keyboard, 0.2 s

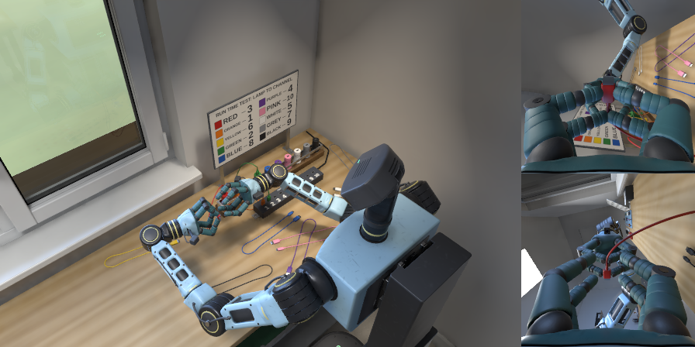R -135 1043 918, -78 -3 -63, 8 99 -15, 31, tips 18 -24 131, 19 24 131, -19 23 131, -19 -23 131. L -144 1036 883, 89 -1 45, 9 99 -15, 10, tips 19 13 108, 19 -13 108, -19 -6 109, -19 6 109. Base. Camera 1294, -1 70 71, 100 2 0

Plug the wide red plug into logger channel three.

R> x1 L> x10
